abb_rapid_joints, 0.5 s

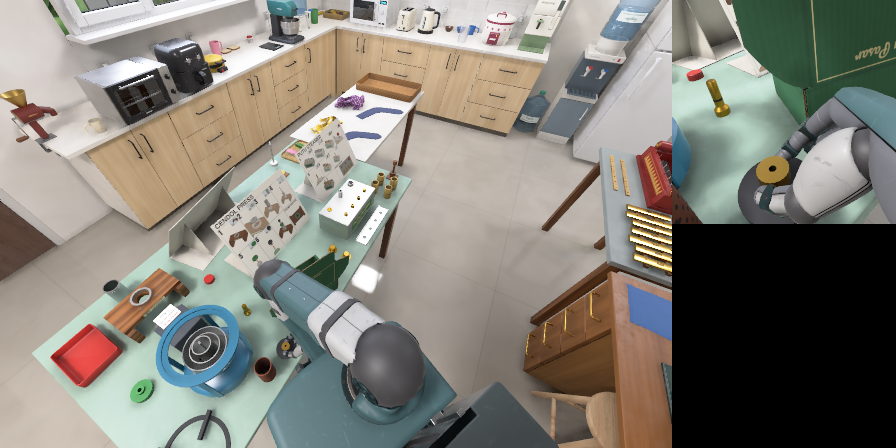R joints -13 106 115 -100 63, 356 108 56, 41 65 -64, 85 -53 0, 12, tips 15 27 124, 16 64 125, 7 45 62. Torso joints 894. Base. Camera 5 131 1063, 55 -36 -76, -55 -84 0
MoveAbsJ [-13.2,105.6,115.4,-100.4,63.2], vmax, fine, tool0;
g_MoveTo 12.3;
Set_thumb [15.1,27.1,124.2];
Set_index [15.5,63.9,124.9];
Set_middle [6.7,44.9,62.3];
Set_torso [894.0];
Set_base [0.0,0.0,0.0];

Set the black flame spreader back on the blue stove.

MoveAbsJ [-14.8,95.2,128.2,-105.1,65.7], vmax, fine, tool0;
g_MoveTo 0.0;
Set_thumb [16.9,41.2,120.8];
Set_index [17.4,50.7,120.8];
Set_middle [6.7,44.9,62.2];
